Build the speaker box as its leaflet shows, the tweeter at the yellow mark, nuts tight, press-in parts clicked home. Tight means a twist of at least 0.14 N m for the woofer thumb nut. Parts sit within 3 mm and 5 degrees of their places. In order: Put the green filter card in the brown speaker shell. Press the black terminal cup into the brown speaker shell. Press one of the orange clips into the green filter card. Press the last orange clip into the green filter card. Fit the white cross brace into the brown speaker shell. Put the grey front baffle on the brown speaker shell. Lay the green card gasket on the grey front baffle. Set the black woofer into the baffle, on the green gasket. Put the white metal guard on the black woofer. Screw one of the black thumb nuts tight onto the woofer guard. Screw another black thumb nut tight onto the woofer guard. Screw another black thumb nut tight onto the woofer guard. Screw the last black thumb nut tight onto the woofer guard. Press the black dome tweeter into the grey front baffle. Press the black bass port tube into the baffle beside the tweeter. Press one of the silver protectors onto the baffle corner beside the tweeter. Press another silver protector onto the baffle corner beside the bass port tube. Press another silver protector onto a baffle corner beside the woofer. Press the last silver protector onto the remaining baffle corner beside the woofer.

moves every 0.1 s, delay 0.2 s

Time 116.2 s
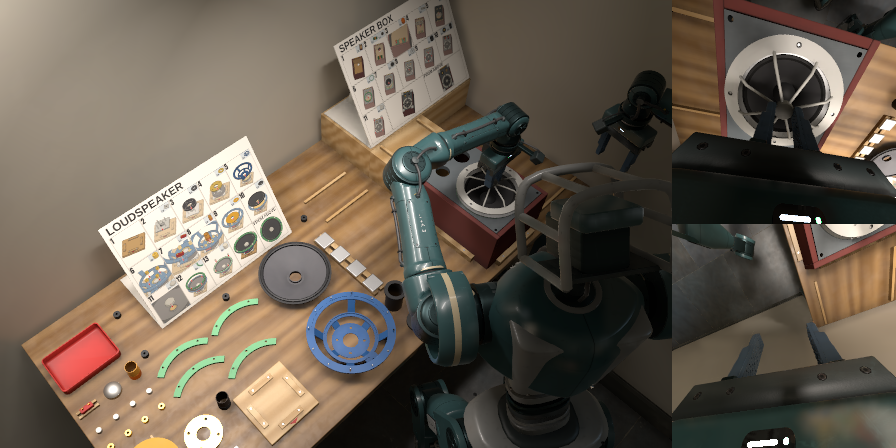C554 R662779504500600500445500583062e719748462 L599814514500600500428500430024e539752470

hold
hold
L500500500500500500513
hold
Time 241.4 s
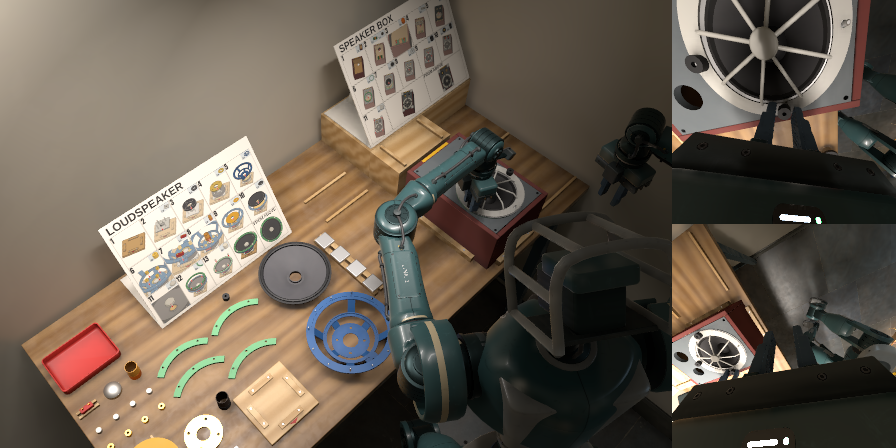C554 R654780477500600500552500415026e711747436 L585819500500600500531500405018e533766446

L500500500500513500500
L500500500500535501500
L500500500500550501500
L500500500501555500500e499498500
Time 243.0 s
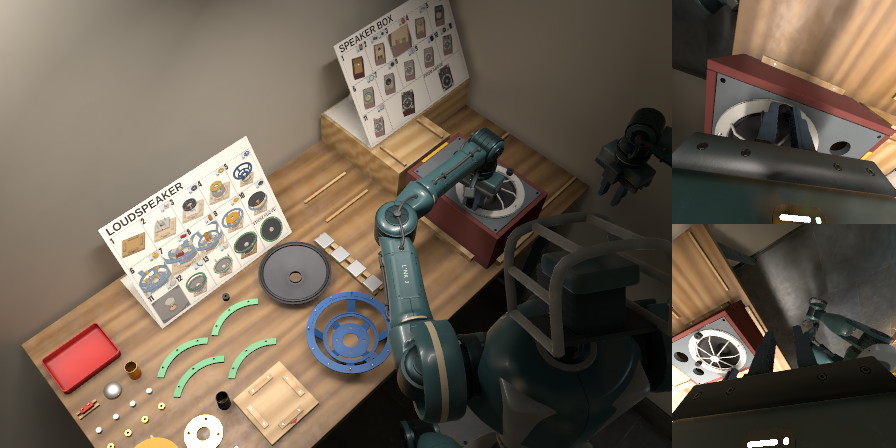C554 R654780477500600500552500415026e711747436 L585819500500600500427500568017e533767446

L500499500500556501500
L500499500501556501500
L500499500501556500500
L500499500500556500500e499498499
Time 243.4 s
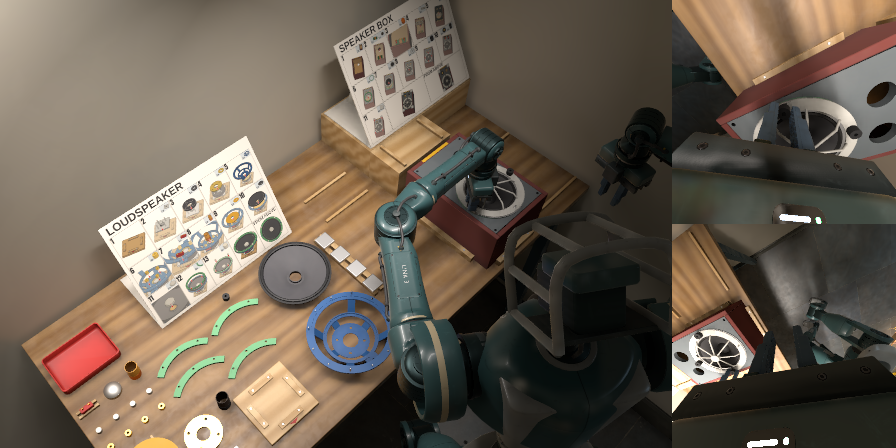C554 R654780477500600500552500415026e711747436 L585819500500600500512500599017e533767446

L500499500500556500500
L500499500501557500500
L500499500501556500500
L500499500501557500500e499499500
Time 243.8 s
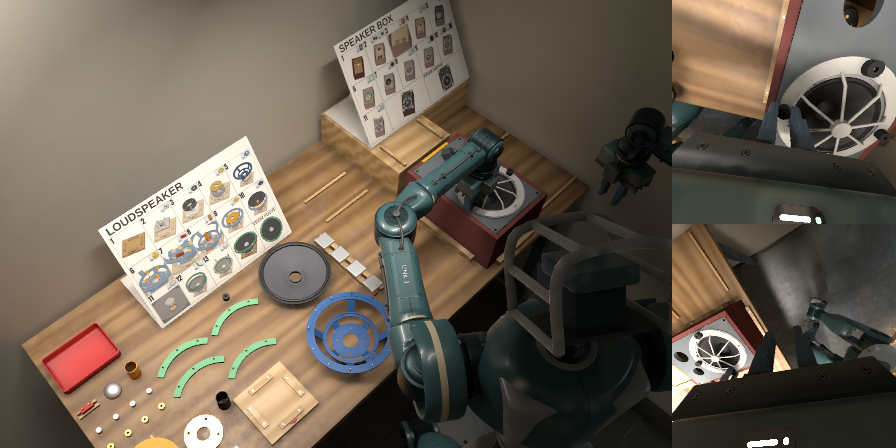C554 R654780477500600500552500415026e711747436 L585819500500600500582500558017e533768446

L500499500500556500500
L500499500500555500500
L500499500501544500500e499499500
L500499500501522500500
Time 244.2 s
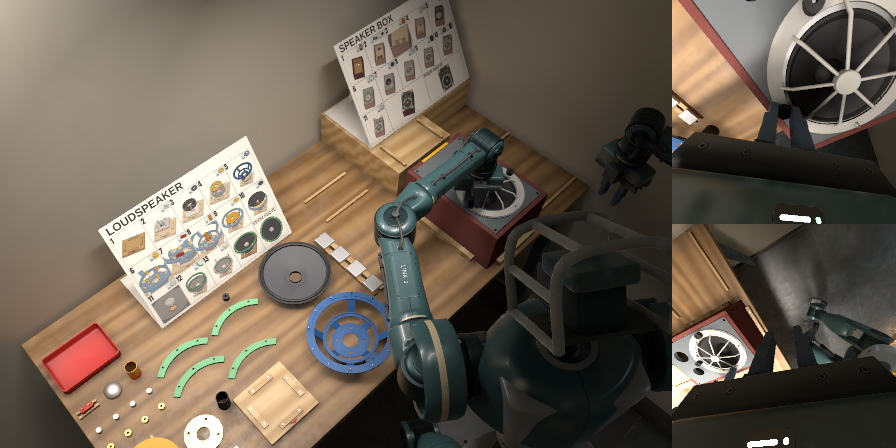C554 R654780477500600500552500415026e711747435 L585819500500600500598500478017e533768446

hold
hold
L500499500500500500510
L500499500500500500506
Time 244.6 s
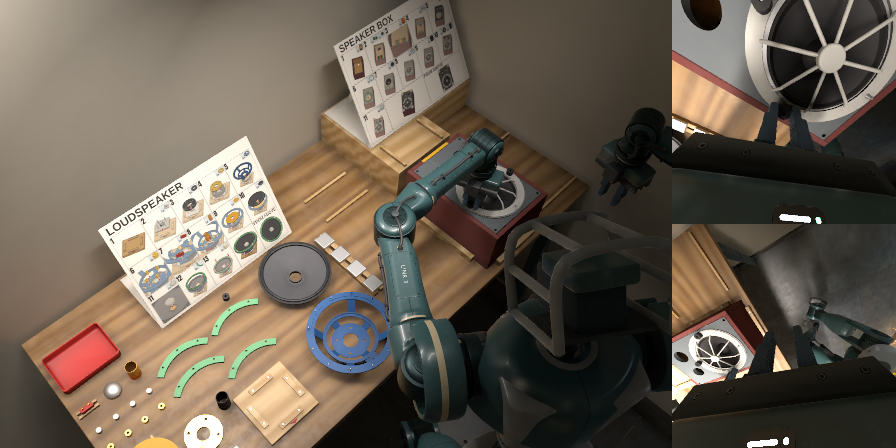C554 R654780477500600500552500415026e711747436 L585819500500600500591500460017e532768446

hold
hold
L500501500500496500500
L500501500500477500500
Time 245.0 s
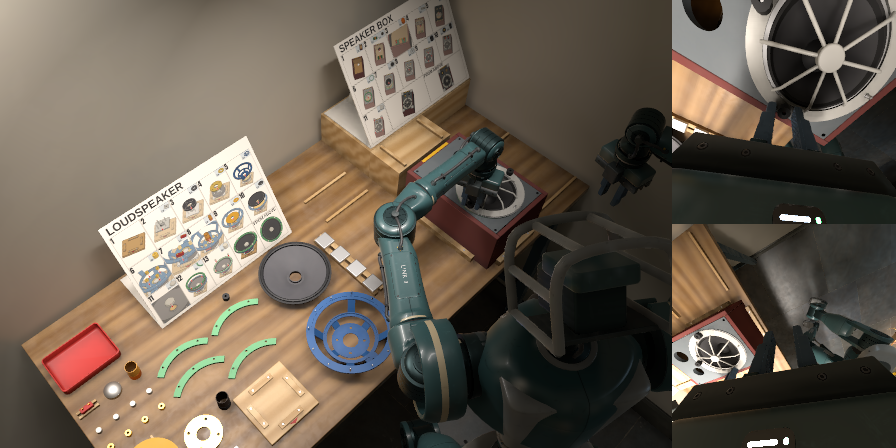C554 R654780477500600500552500415026e711747436 L585819500500600500591500459023e532767446

L500500500499456500500
L500500500499446500500e502496500
L500500500500443500500
L500499500500444500500
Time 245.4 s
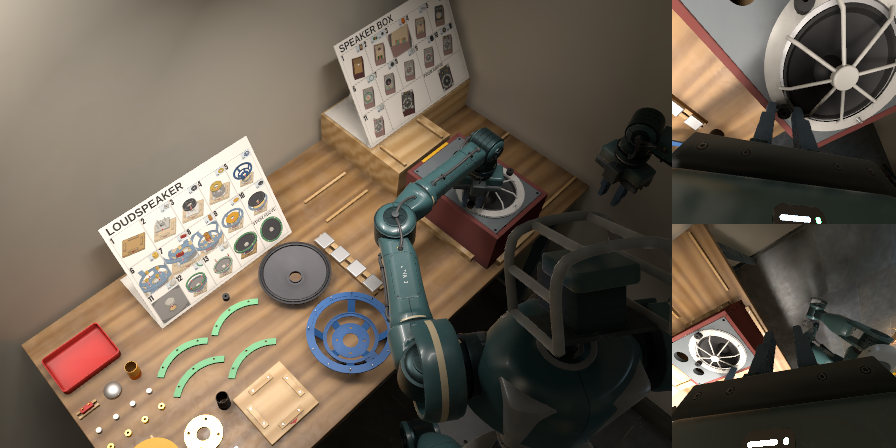C554 R654780477500600500552500415026e711747436 L585819500500600500599500513023e533767446

L499500500500444500500
L500501500500444500500
L500500500500444500500e500499500
L500499500499443499500
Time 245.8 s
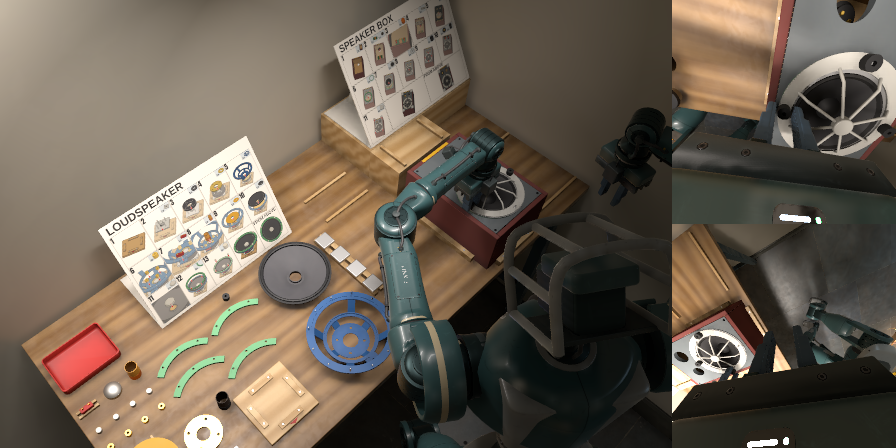C554 R654780477500600500552500415026e711747436 L585819500500600500557500582023e533768446

L500500500500444499500
L500501500500445500500e500498500
L500500500499444500500
L500499500499443500500
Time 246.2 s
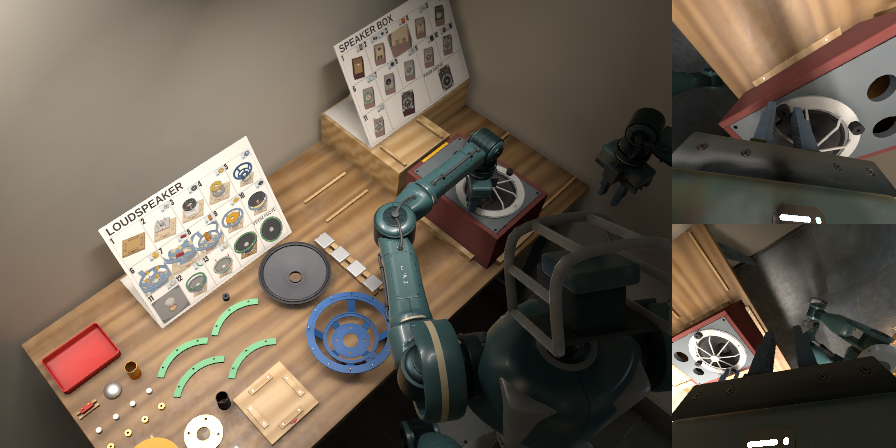C554 R654780477500600500552500415026e711747436 L585819500500600500478500597023e532767446

L500500500500444500500e499499499
L500500500500444500500
L500500500500444500500
L500500500500445499500e499497500
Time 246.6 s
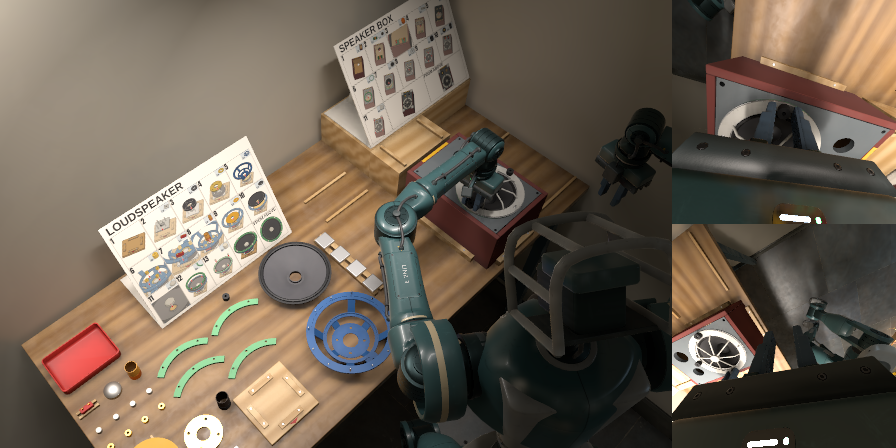C554 R654780477500600500552500415026e711747436 L585819500500600500412500548023e533767446

L500500500500444499500
L500500500499444500500
L500500500499443500500
L500500500500444500500
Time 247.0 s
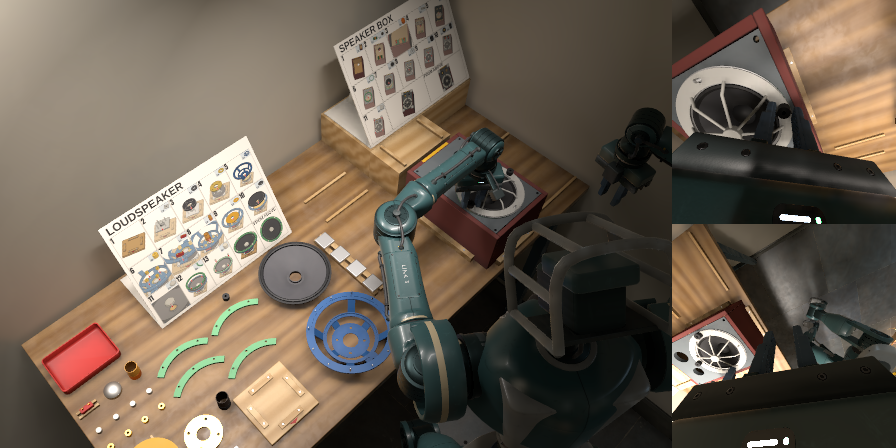C554 R654780477500600500552500415026e711747436 L585819500500600500405500468023e533766446

L500500500500444500500e499497499
L500500500500443499500
L500500500500443500500
L500500500500444500500
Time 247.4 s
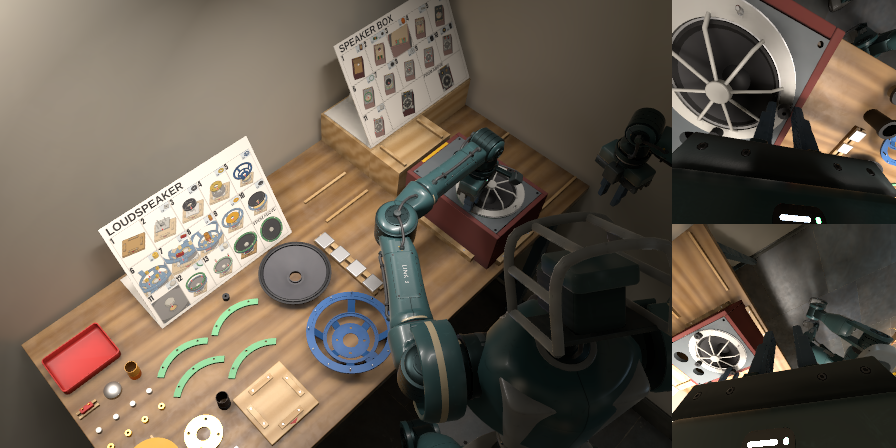C554 R654780477500600500552500415026e711747436 L585819500500600500461500408023e533766446

L500500500500448500500e500499500
L500500500500467500500
L500500500500488500500
hold
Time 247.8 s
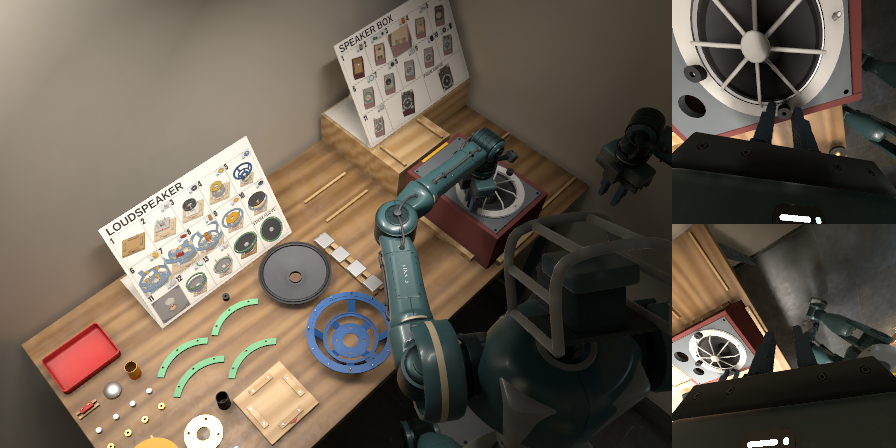C554 R654779477500600500552500415026e711747436 L585819500500600500526500404023e533766446

hold
L500500500500501500491
hold
hold
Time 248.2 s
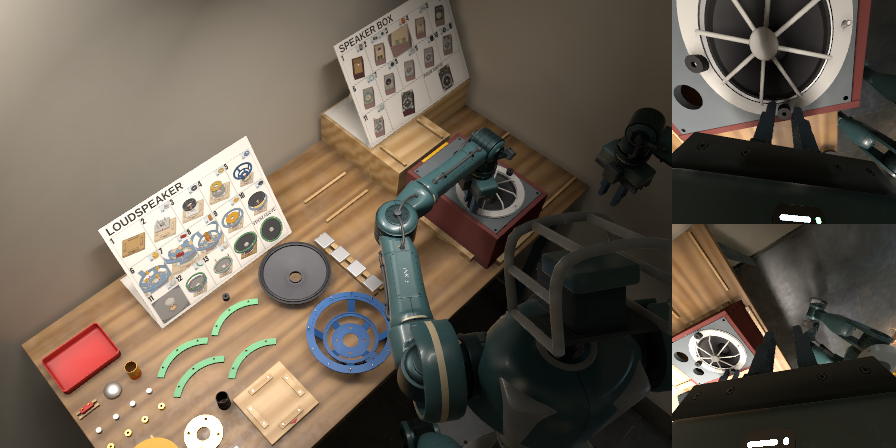C554 R654780477500600500552500415026e711747436 L585819500500600500531500405022e533766446

L500500500500500500494
L500500500500504500500
L500500500500523500500
L500500500500544500500e500499500
L500500500500554500500
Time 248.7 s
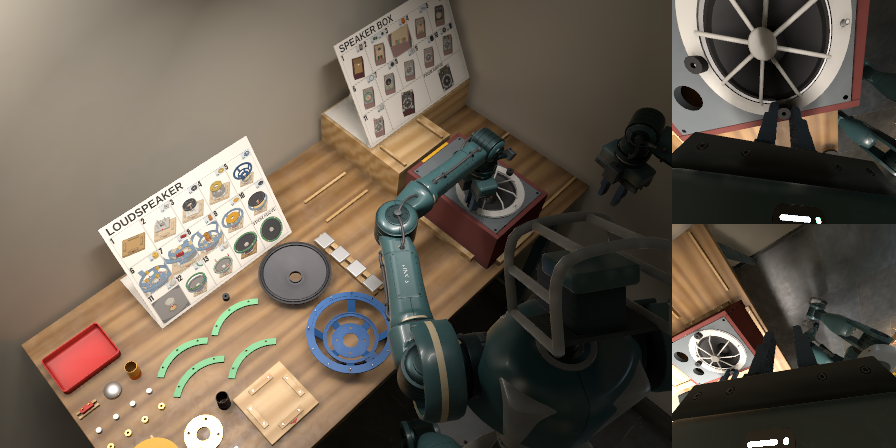C554 R654780477500600500552500415026e711747436 L585819500500600500524500403017e533766446

L500500500500556500500
L500500500500556500500
L500500500501556500500e499498500
L500500500501556500500
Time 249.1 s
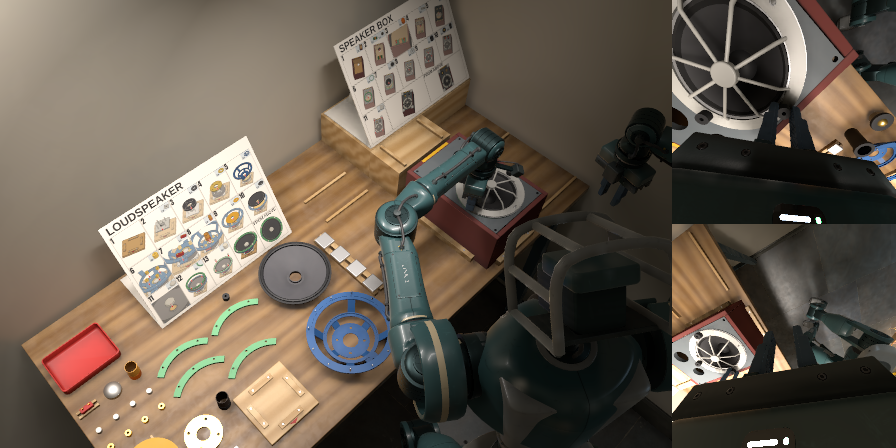C554 R654780477500600500552500415026e711747436 L585819500500600500448500415017e533767446

L500500500500556500500
L500500500500557500500
L500500501500557500500e501499500
L500500501500556500500
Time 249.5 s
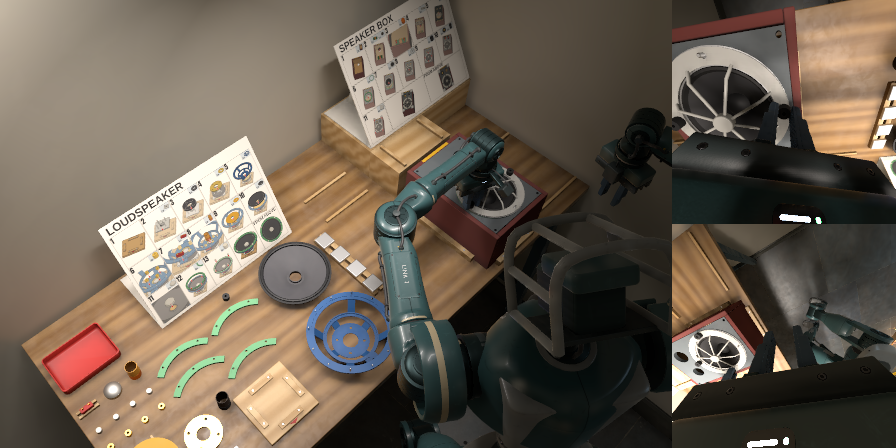C554 R654780477500600500552500415026e711747436 L585819500500600500402500481017e533767446

L500500501501556500500
L500500500501556500500
L500500500501556500500e499498500
L500500500501556501500
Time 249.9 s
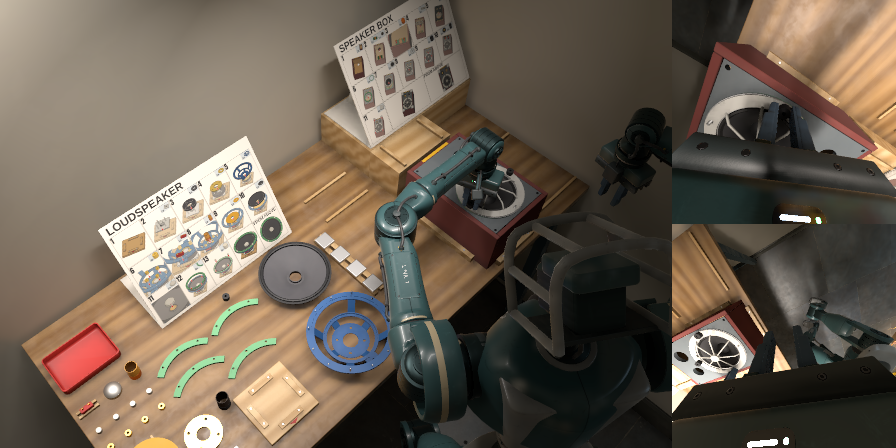C554 R654780477500600500552500415026e711747436 L585819500500600500420500561017e533768446

L500500500501556501500
L500500500500556500500
L500500500500556500500e499498499
L500500500500557500500
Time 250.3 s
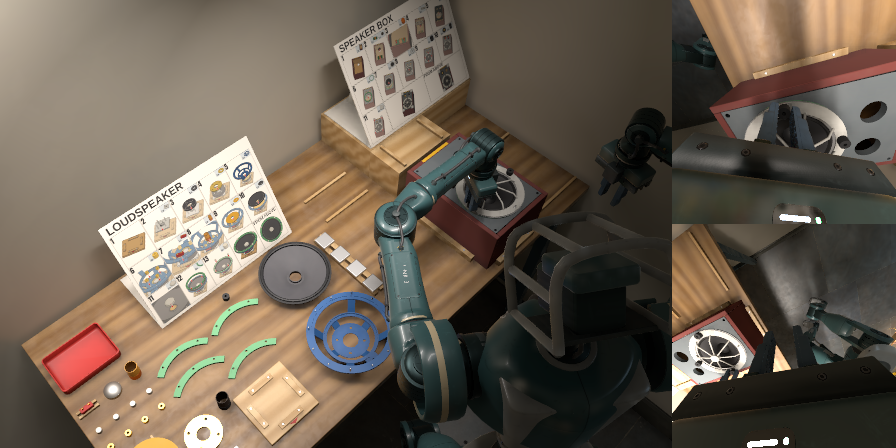C554 R654780477500600500552500415026e711747436 L585819500500600500481500598017e533767446

L500500500501556500500
L500500500501556500500
L500500500501555500500e499499500
L500499500500556501500
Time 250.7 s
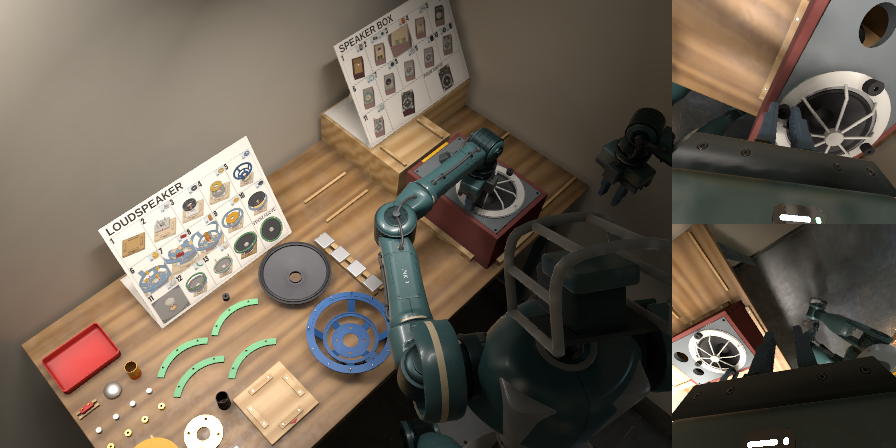C554 R654780477500600500552500415026e711747436 L585819500500600500568500573017e533768446

L500499500500556501500
L500499500500557500500
L500499500501552500500e499497500
L500499500501533500500
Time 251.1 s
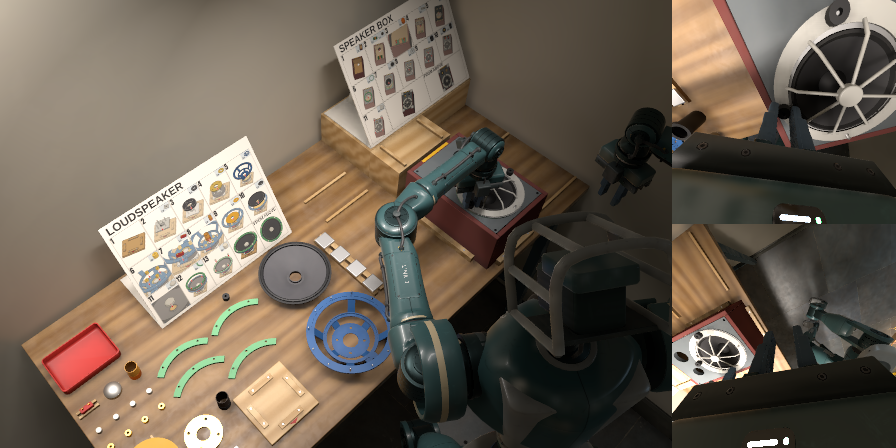C554 R654780477500600500552500415026e711747436 L585819500500600500600500509017e533768446

L500499500500512500500
hold
hold
L500499500500500500510
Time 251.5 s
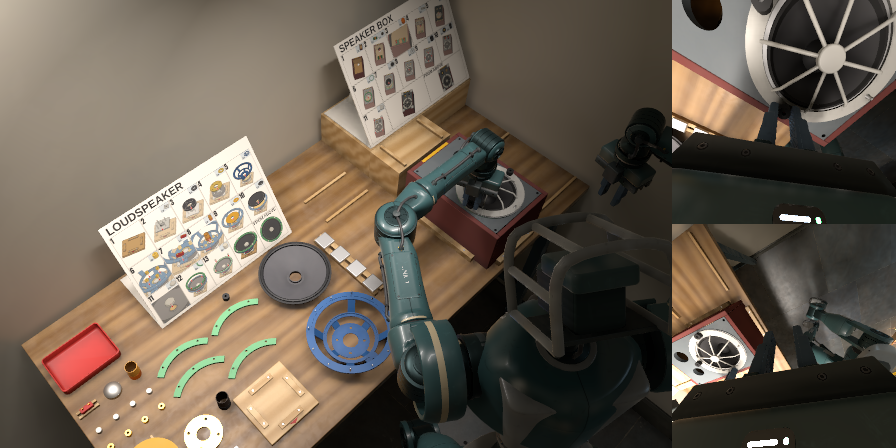C554 R654780477500600500552500415026e711747436 L585819500500600500591500459017e533767446

L500499500500500500506
L500500500
hold
L500501500500496500500
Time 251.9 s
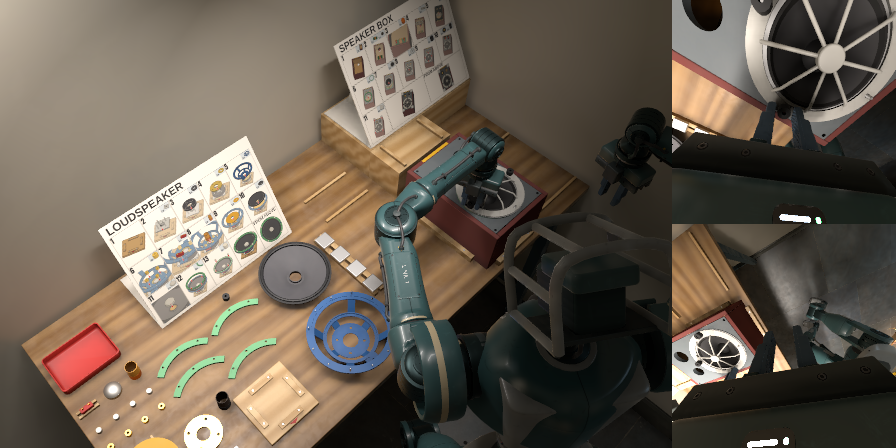C554 R654780477500600500552500415026e711747436 L585818500500600500591500459023e533767446

L500500500500477500500
L500500500500456499500
L500500500500446499500
L499500500500444500500e501498501
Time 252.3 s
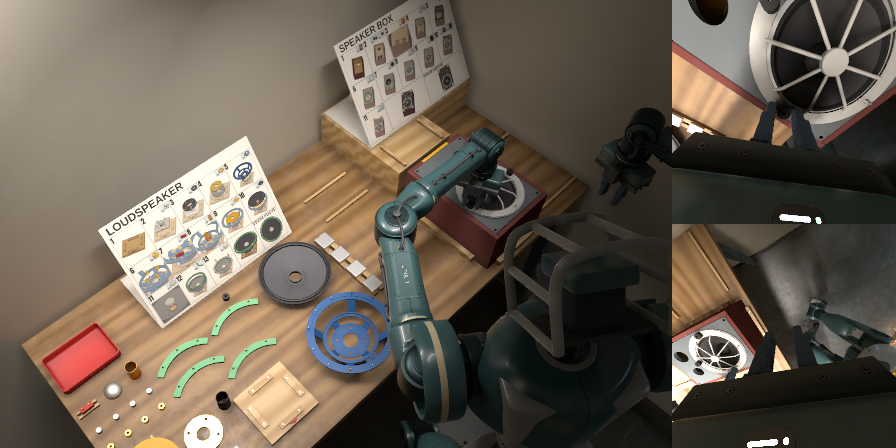C554 R654780477500600500552500415026e711747436 L585819500500600500596500473023e533767446

L500500500499443500500
L500500500500444500500
L500500500500444500500e500499500
L500500500500444500500
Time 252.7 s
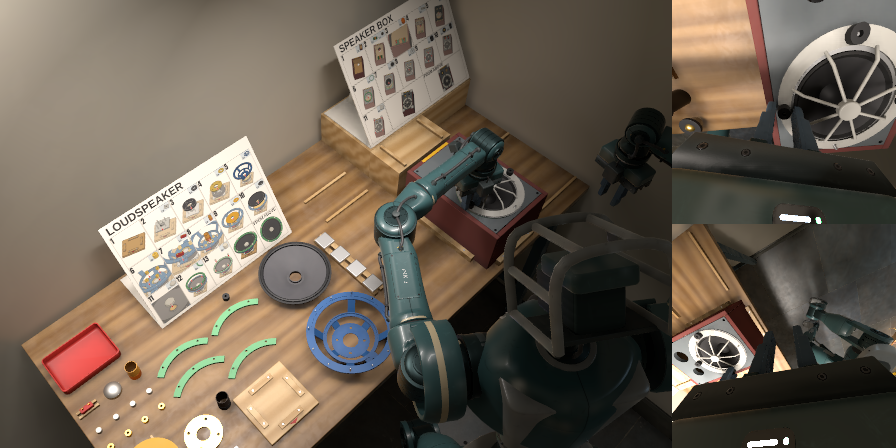C554 R654780477500600500552500415026e711747436 L585819500500600500580500560023e533768446

L500500500500444499500
L500500500499444499500e500498500
L500500500499444500500
L500500500500443500500
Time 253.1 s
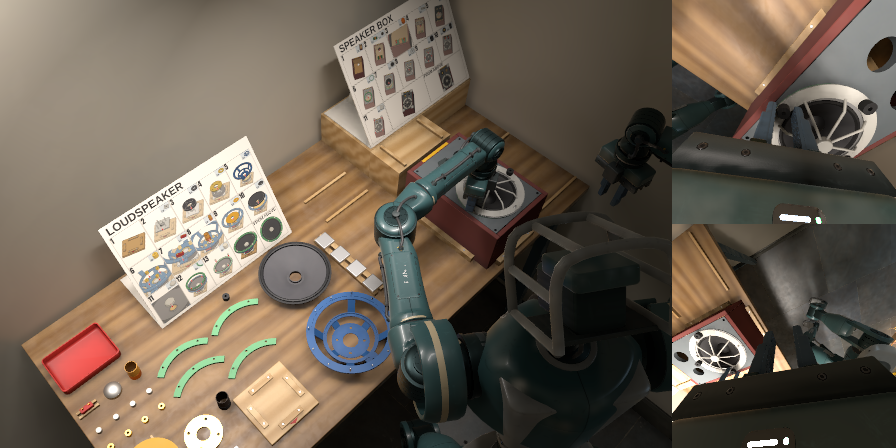C554 R654780477500600500552500415026e711747436 L585819500500600501519499598023e532768446

L500500500500444500500
L500500500500444500500e501497500
L500500500499444499500
L500500500500444499500
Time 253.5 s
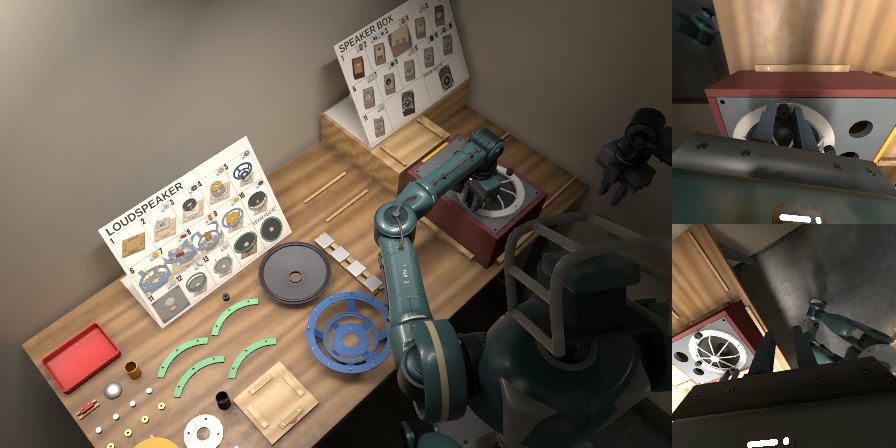C554 R654780477500600500552500415026e711747436 L585819500500600500432500573023e533767446

L499500500500443500500
L500500499499444500500e501497500
L501500500499444499500
L500500500500443500500
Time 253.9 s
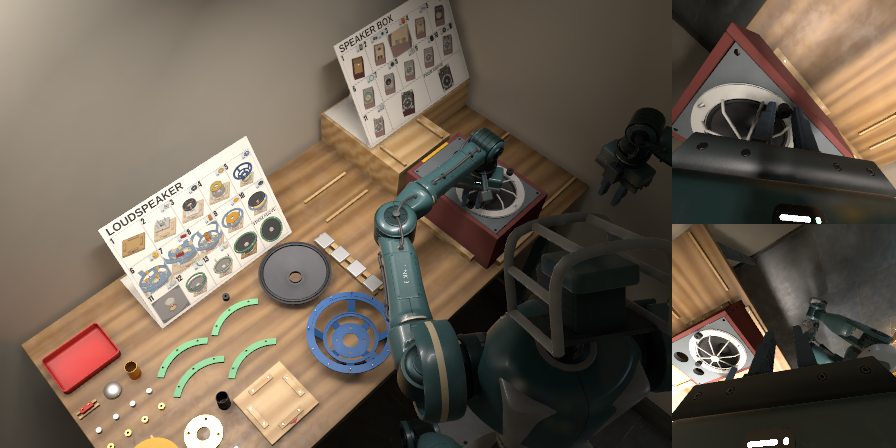C554 R654780477500600500552500415026e711747436 L585819500500600500400500498023e533767446

L500500500500443500500
L500500500500445500500
L500500500500445499500e500497501
L500500500500444499500
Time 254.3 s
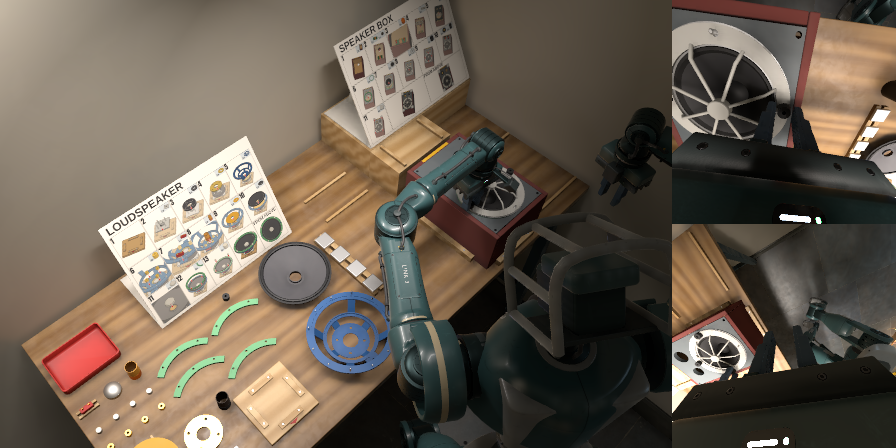C554 R654780477500600500552500415026e711747436 L585819500500600500434500424023e533767446

L499500500500443500500
L500501500499448500500
L500500500500467500500
hold
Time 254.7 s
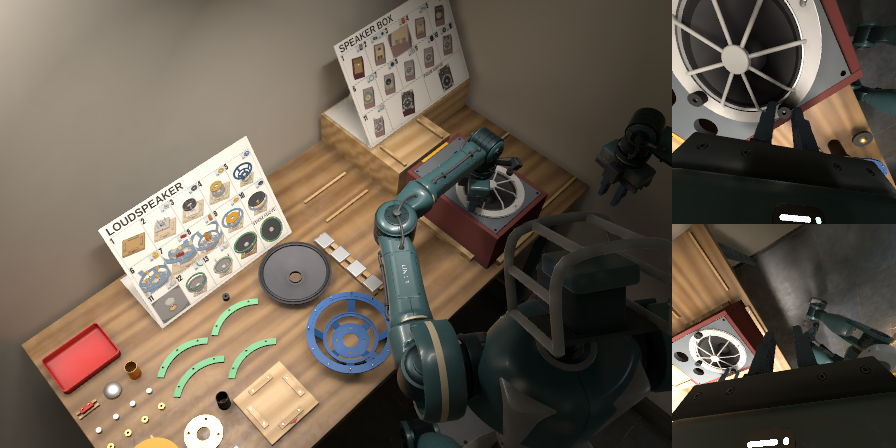C554 R654780477500600500552500415026e711747436 L585819500500600500502500400023e533766446

L500500500500498500500
hold
hold
L500500500500501500477
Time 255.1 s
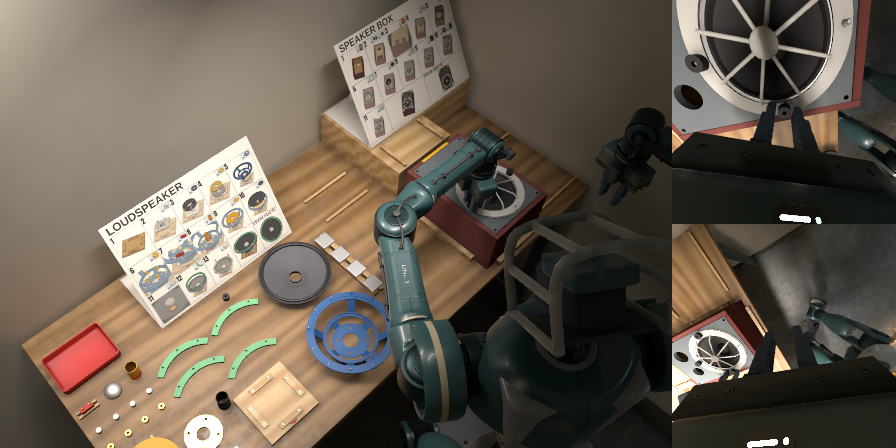C554 R654780477500600500552500415026e711747436 L585819500500600500531500405023e533767446

hold
hold
hold
L500500500500503500500
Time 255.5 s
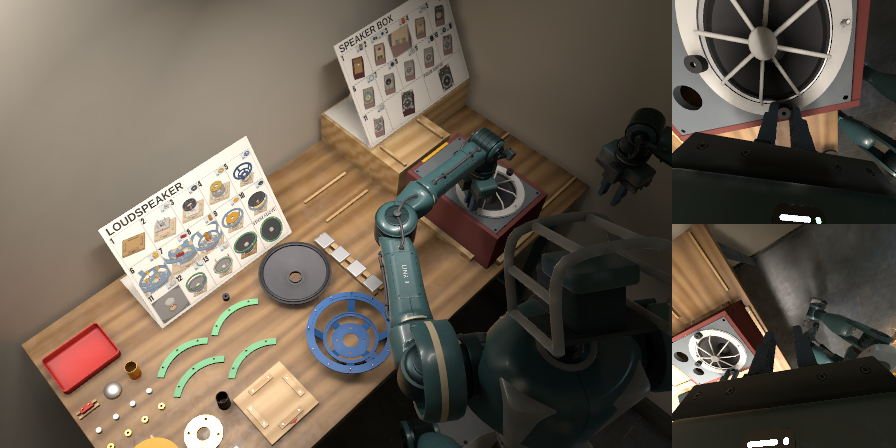C554 R654780477500600500552500415026e711747436 L585819500500600500530500405017e533767446

L500500500500523500500e499496499
L500500500500544500500
L500500500500554500500
L500500500501556500500
